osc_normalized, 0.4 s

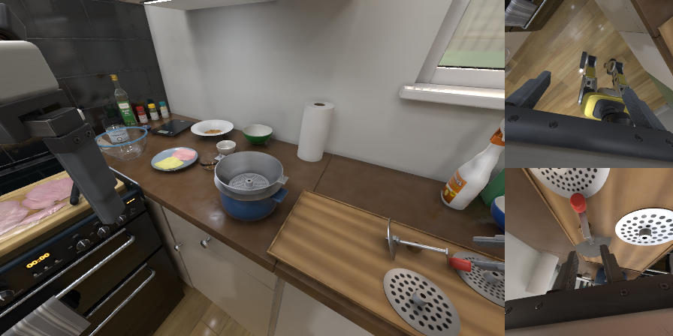R 301 -444 1030, 59 32 -74, -76 52 -38, 34. L 249 177 1233, 0 0 -100, 0 -100 0, 110. Base. Camera 128 -4 1353, 82 -4 -57, -4 -100 0

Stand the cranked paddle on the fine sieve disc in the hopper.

[0.041, -0.021, -0.127, 0.000, 0.000, 0.000, 0.38, 0.000, 0.000, 0.000, 0.000, 0.000, 0.000, -1.00, 0.000, 0.000, 0.000]
